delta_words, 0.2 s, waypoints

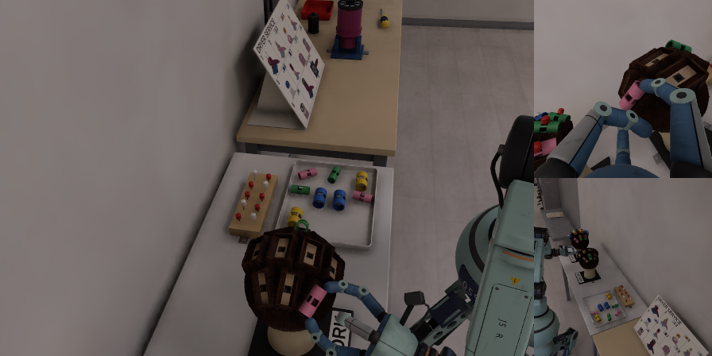R 52 653 436, -84 -17 52, 15 85 51, 51, tips 0 29 102, 32 18 147, -31 18 147. Base. Camera 867, -4 65 75, 100 5 0

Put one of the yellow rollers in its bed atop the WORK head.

R right 0 close 1t500500500i498500500m501501500
